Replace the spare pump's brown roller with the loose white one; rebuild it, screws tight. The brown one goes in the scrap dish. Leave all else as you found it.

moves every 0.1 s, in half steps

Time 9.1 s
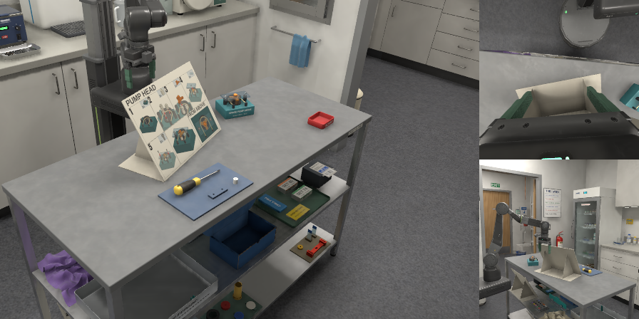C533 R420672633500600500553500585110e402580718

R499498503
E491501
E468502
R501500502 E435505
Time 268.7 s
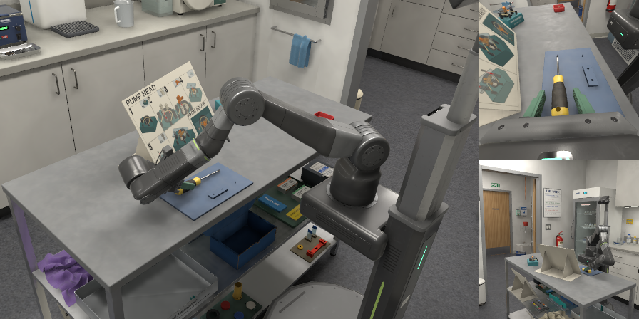C533 R470719543555557561574500433054e509627512

R507524507
R506518505
hold
hold
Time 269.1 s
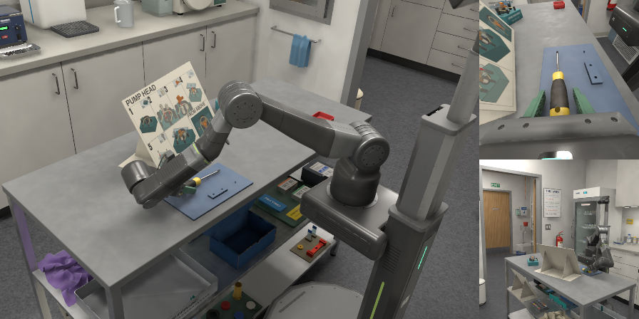C533 R471723545555557561574500433054e508629513

R503498500500500500460
R503498500500500500460
R503498500500500500460
hold
R503498500499500501460
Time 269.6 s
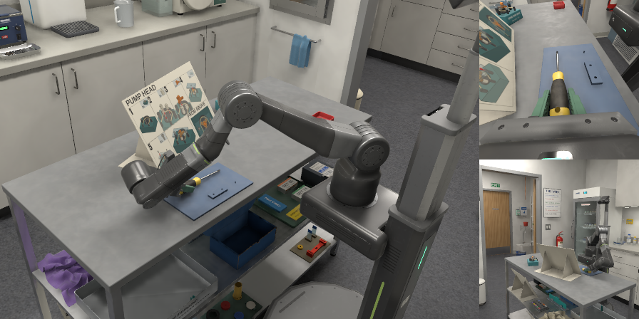C533 R471723545555557561574499433034e508629513

R503498500499500501490
R503498500500500500490
R503500500500500500490
hold
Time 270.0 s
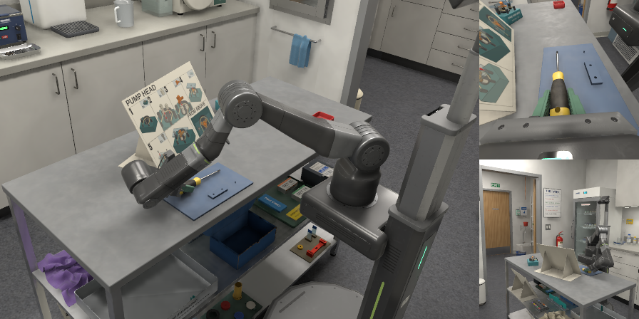C533 R471723545555557561574499433033e508629513

hold
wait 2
R503480500
R503460503
R501444514495502506500
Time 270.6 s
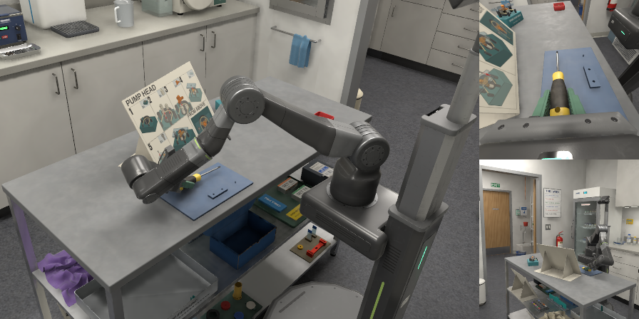C533 R471718545555558560574499433033e509626513

R501436528489502512500
R503422549479504519500
R505414568473506526500
R507412578469506531500
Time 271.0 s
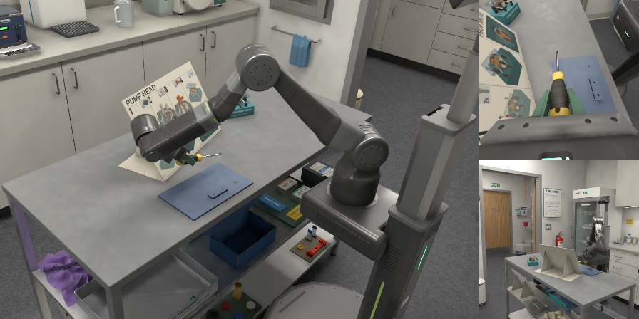C533 R471701557546576547572500430033e518608524

R510414580470506529500
R514416582471506531500
R517418584471506531500
R520422590471506531500
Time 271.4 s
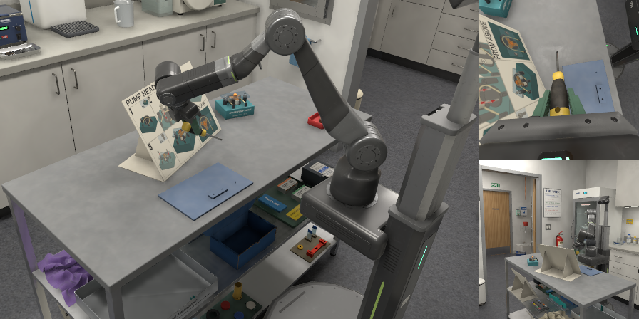C533 R473686572530591529569500428033e535589539

R522428594473508529500
R523436598476510529500
R525444602476510529500
R527454609477512531500
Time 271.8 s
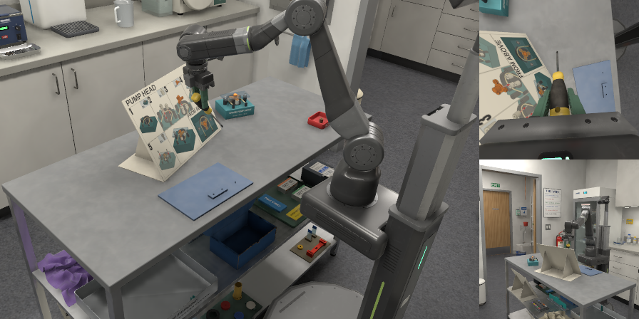C533 R478671597507600506563500423033e549579552

R527460612478512529500
R528468614480514528500
R530474615481516526500
R534480616483516528500
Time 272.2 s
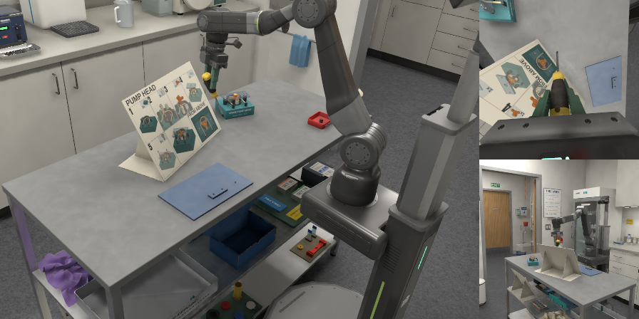C533 R484665621487599491554499416033e557578566

R535482615484516529500
R537484613485518527500
R534486613487520526500
R530490615489522523500
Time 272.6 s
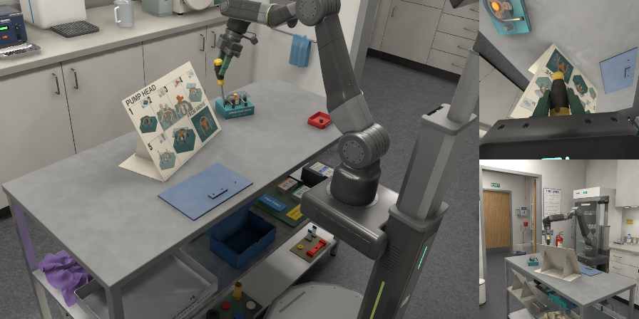C533 R491662646465592483542500409033e562581580

R527490618492524520500
R521490621495528517500
R517490623498532514500
R514492623499534510500
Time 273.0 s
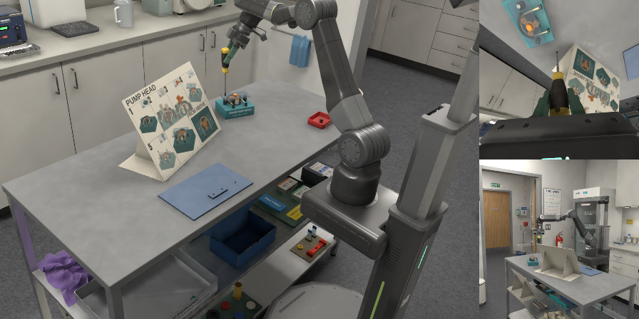C533 R495661670453587487525500403033e563589595

R511494614499532507500
R507508575502522504500
R502520530501510501500
R501514501
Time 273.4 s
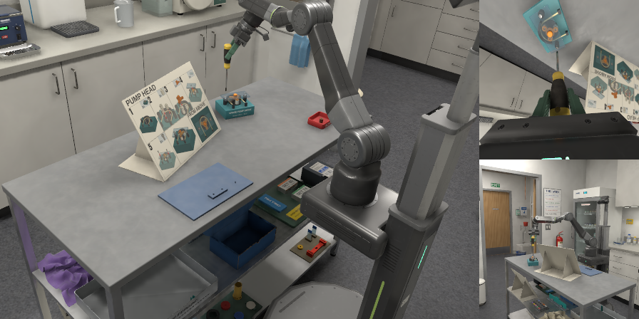C533 R496663687448586495509500400033e563597604

hold
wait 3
R500498497
R498498496
R498498493
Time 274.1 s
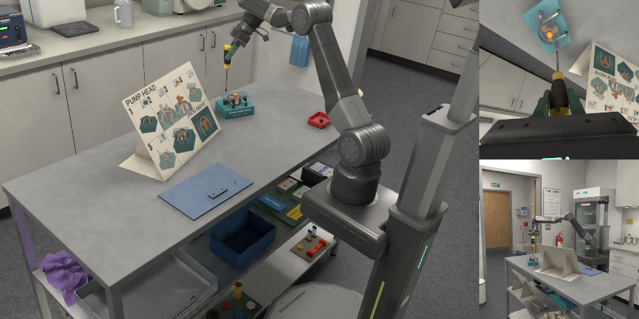C533 R496663687449586495509500400033e563597604

hold
hold
hold
R500510500500500503500
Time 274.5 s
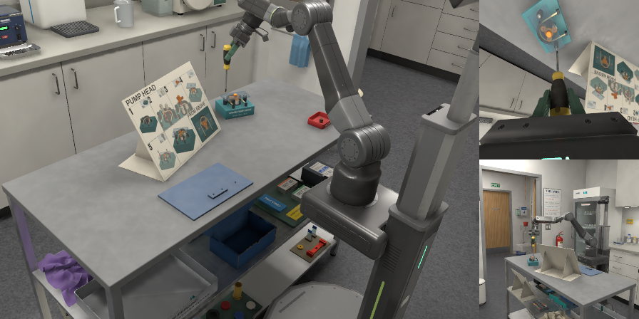C533 R496663686449586495509500400033e563596604

R500520500
R503520500
R501514499
R500512497
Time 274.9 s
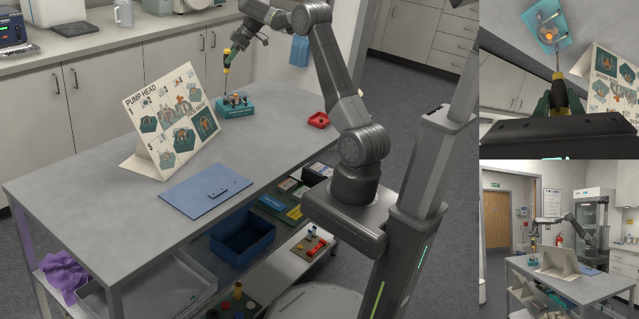C533 R496668687448585495509500400033e563597605

R500512497
hold
R500506497
hold
hold
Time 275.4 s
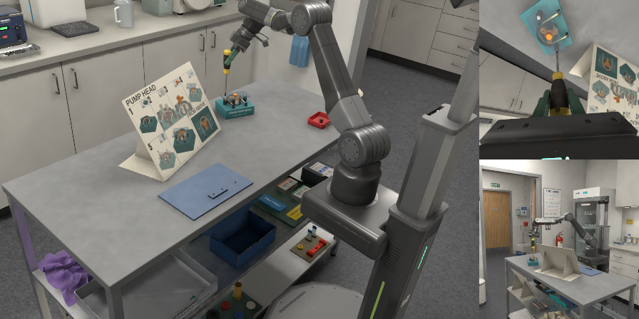C533 R496668687448585495509500400033e563597605

R499506499501534499500
R500506500501566499500
R501506499501578499500
R503504500497578500500
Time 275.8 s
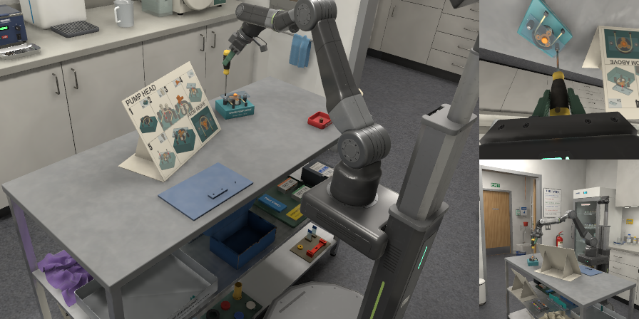C533 R496669687451585519465501406033e563590597

R503504500499578499500
R503504500497580500500
R503504500497582500500
R503504500499576501500
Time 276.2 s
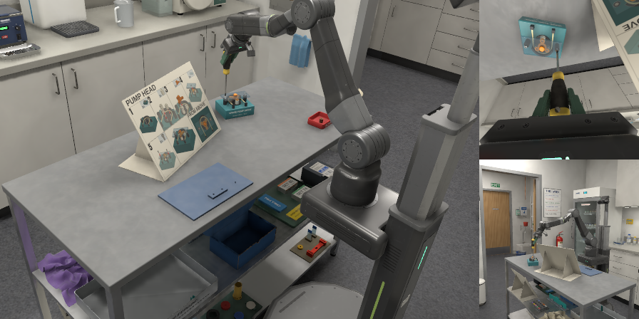C533 R496669687470585542420501440033e560587589

R501504499499548501500
R501504499500520503500
hold
hold
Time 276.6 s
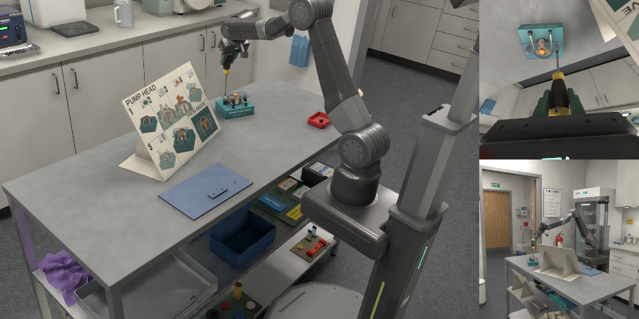C533 R496669687475585546412501452033e558587587

R501486499499504501500
R503468500499500501500
R516460507500482503500
R531460510500460503500
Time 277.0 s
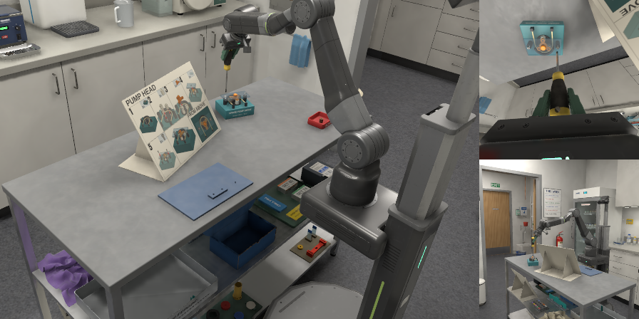C533 R498664688471585544417500444033e560586587

R547488517500440500500
R553498525500428500500
R558500526500422500500
R555500524500422500500
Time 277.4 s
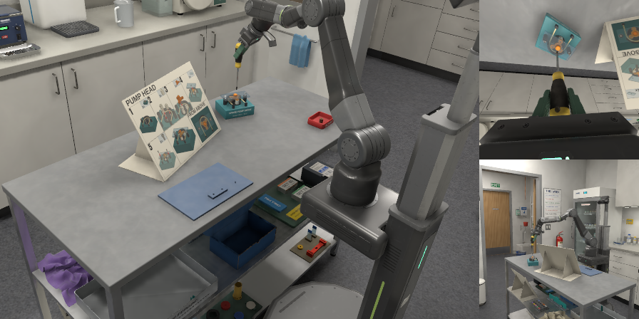C533 R509663694453585523457500410033e569586595

R547500520500430500500
R540500516500442500500
R530498509500460500500
R519498504500476500500
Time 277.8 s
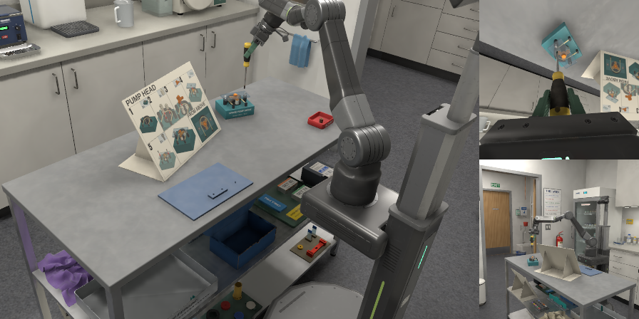C533 R516663697448585505491500400033e573593606

R508498500
hold
hold
R500510497
R500520497501498499500
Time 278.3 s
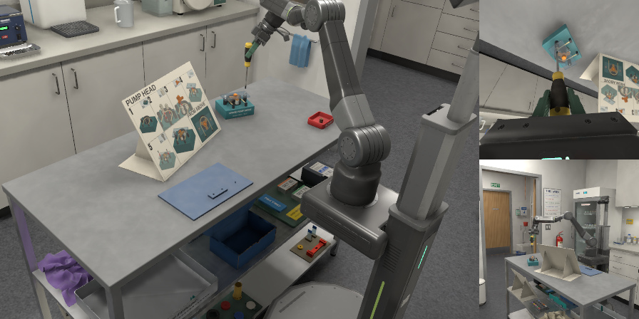C533 R518663697448585503495500400033e573594607

R498522496
R498516496
R501512496
R503510497
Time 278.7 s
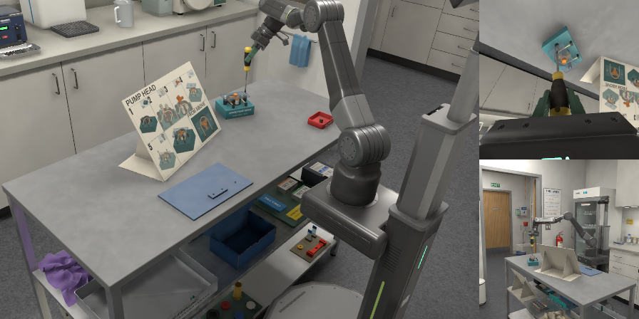C533 R517668697448586502496501400033e572595608

R501506499
hold
hold
R499506499501534499500
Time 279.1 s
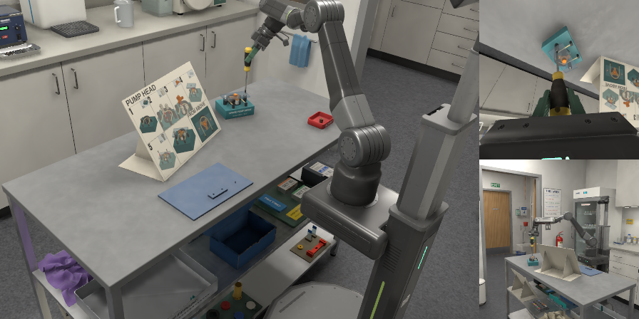C533 R518668697448585502496500400033e572595608

R500506500501566499500
R501504499501578499500
R503504500499578501500
R503504500497580500500
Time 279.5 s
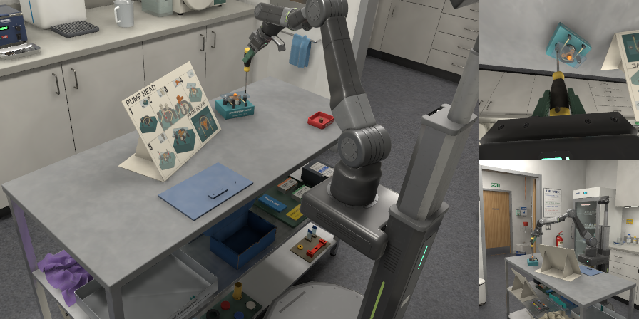C533 R517669698454585526453502412033e572587598

R503504500497580500500
R504504498499580501500
R504504498499576501500
R501504499499550501500
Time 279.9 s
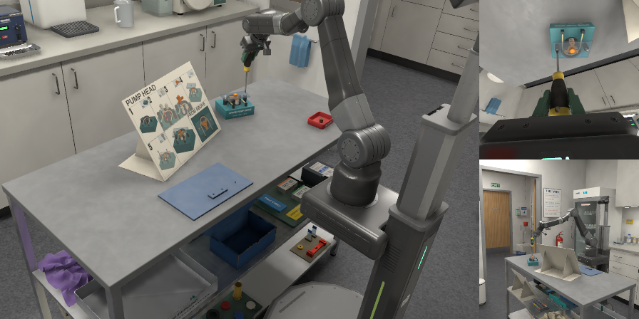C533 R518669698478585548410502456033e567585592

hold
R501504499500508503500
hold
hold
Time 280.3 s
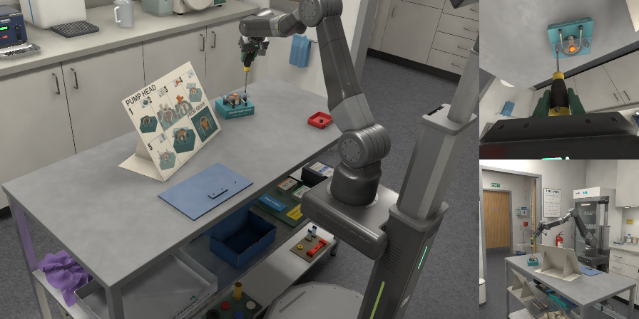C533 R518669698482585549407502463033e566585591

R503486500
R501468496499500501500
R496456477499486501500
R491456448500466500500
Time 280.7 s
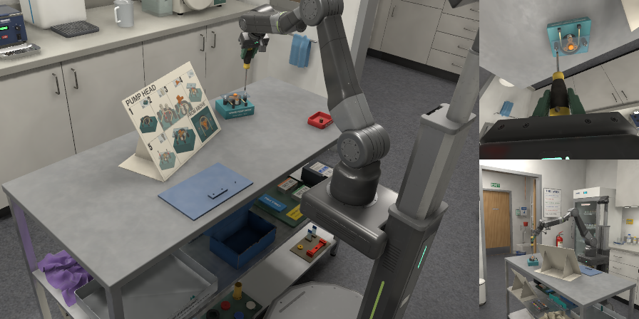C533 R517664696480586548408501460033e567584589

R481482417497442497500
R472496395493424496500
R466500384493418493500
R462500382493420490500
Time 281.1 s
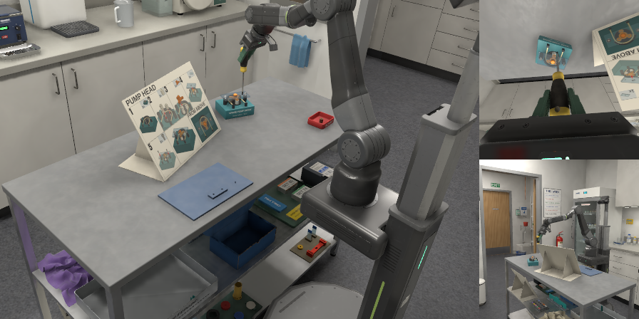C533 R512662676463588530439501421033e573577580

R458502384491426486500
R454504388491432481500
R449506390492442476500
R447508390495448473500
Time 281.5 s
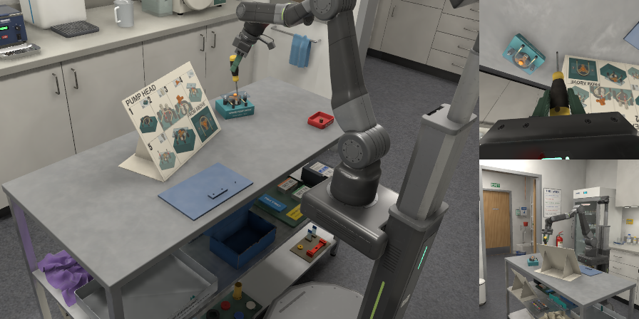C533 R504663655464593509480501402033e570576575

R445510389498452470500
R446512387499456469500
R449516382503458467500
R453518377506458470500
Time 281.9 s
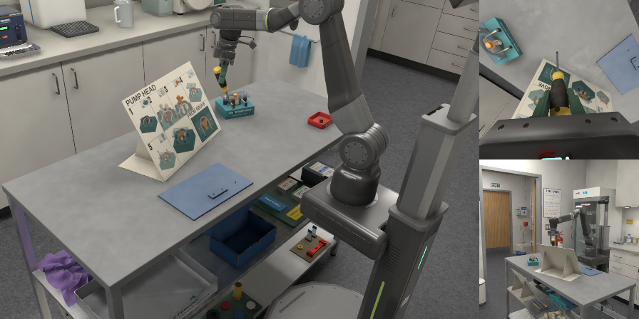C533 R491666628488599498519501402033e561577568

R457522376509460470500
R462526377510462469500
R465534380513466468500
R467542382516470468500
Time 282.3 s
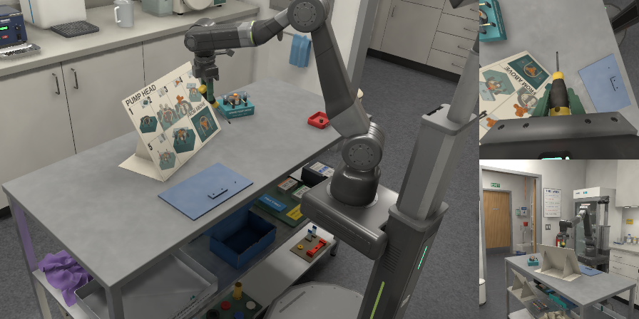C533 R482672602511599506546501411033e550579556

R470548385517474467500
R473554391520478467500
R475560398523482467500
R480564402524484468500
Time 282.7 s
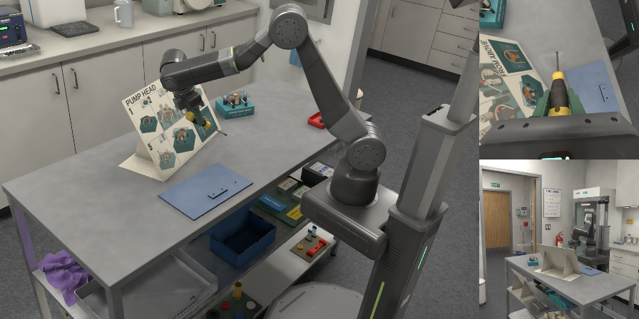C533 R475684578533591525560500420033e535588543

R482568404526484469500
R488570407526484469500
R491572410526486469500
R494574412527486471500
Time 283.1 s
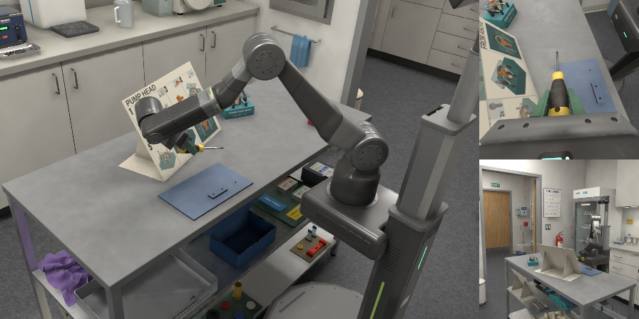C533 R471699558548575546569500428033e520605527

R500574421527486474500
R502570433525488476500
R503556462515492487500
R504540487
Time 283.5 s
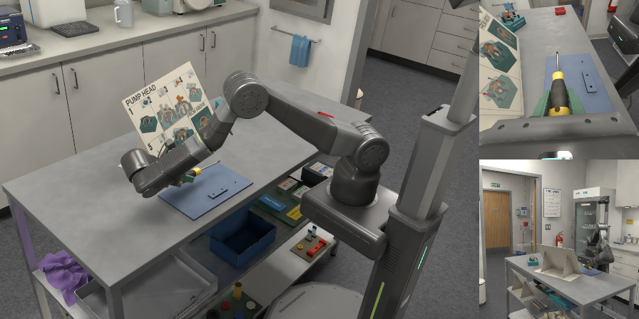C533 R471714544554557562575500434033e511623513

R504520501
hold
hold
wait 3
R503496503
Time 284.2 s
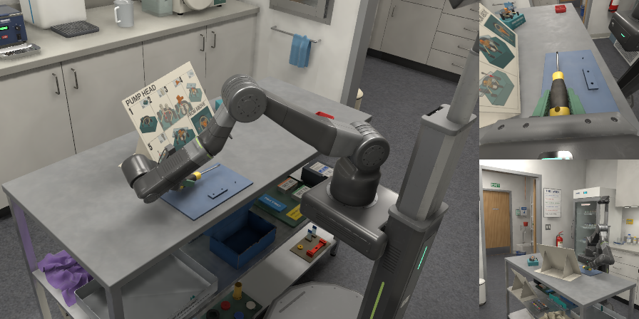C533 R471717544554557562575500434033e510625512

hold
R504498501
hold
hold
R501512501
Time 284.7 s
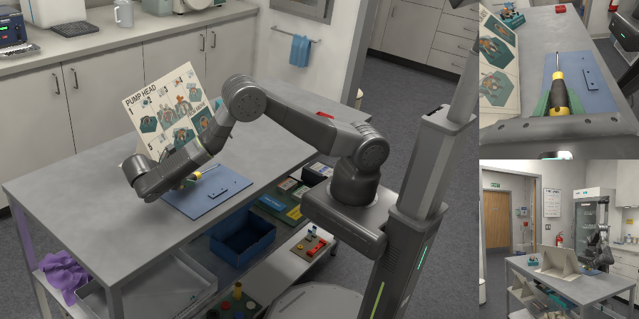C533 R471717544554557562575500434033e510625512

R501526501
R501528501
R501520499
R503510500
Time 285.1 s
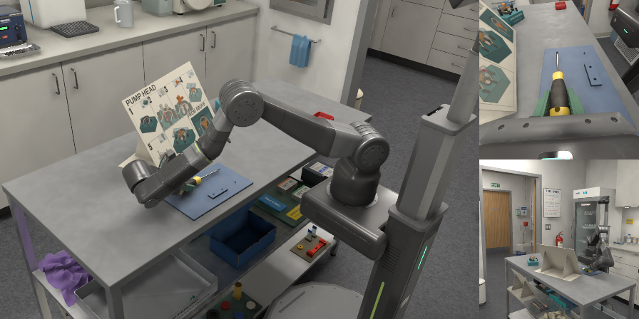C533 R471722544554557562575500434033e509628512

hold
hold
hold
R503498500500500500522
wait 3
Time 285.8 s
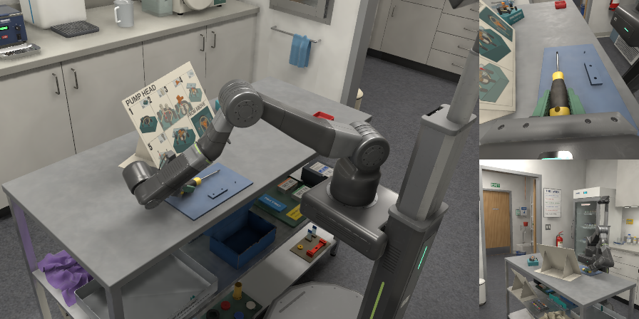C533 R471723544554557562575500434033e509629512

hold
hold
R501492501
R501482501
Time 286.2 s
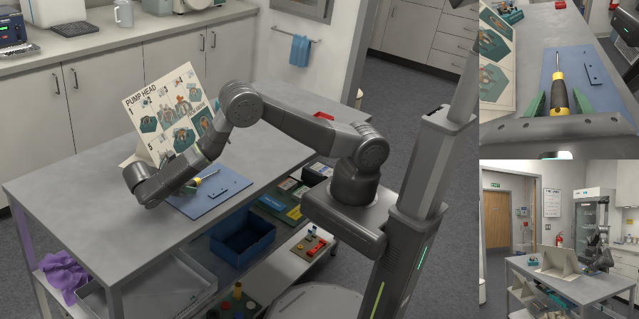C533 R471722544554557562575500434055e509628512

R503470500
R503460500
R501446499
R503434500
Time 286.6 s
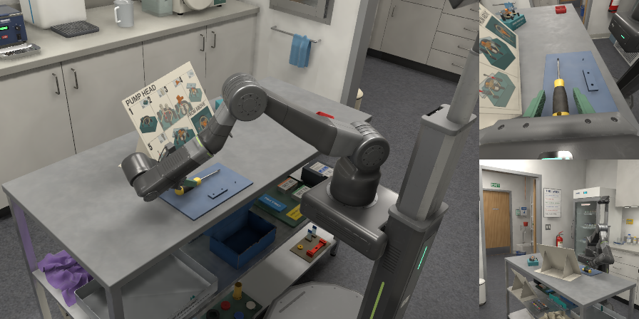C533 R471714544554557562575500434055e511623513

R503424500
R503422500
R510428495494500503500
R521440487489500509500
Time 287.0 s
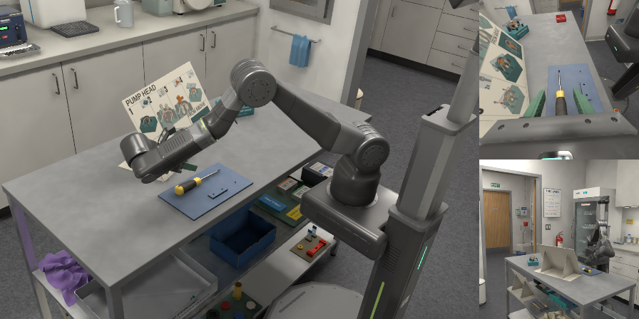C533 R471698544553559561575499434055e517613514

R532458475482500516525
R541480467477500522500
R536494470479502519500
R519498485489502509500
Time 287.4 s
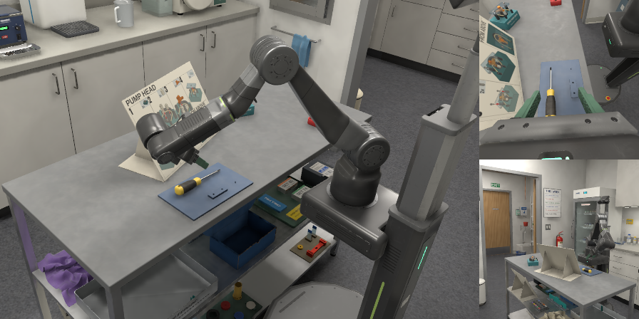C533 R479693538545573551575500434080e528598515

hold
hold
hold
hold
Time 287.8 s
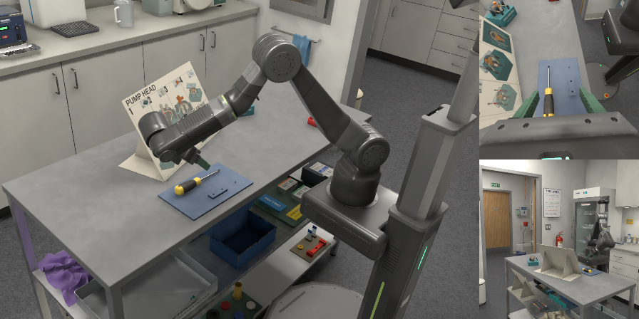C533 R479693538544574550575500434080e529598515

hold
hold
hold
hold
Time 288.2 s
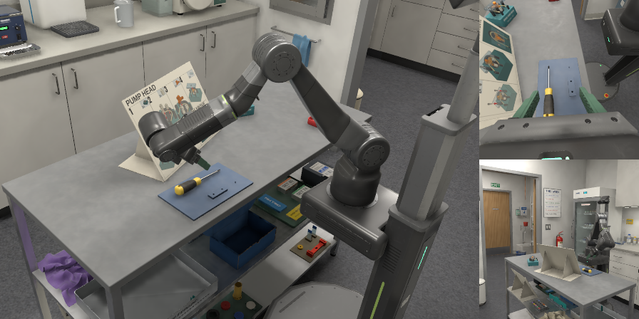C533 R479693538544574550575500434080e529598515

hold
hold
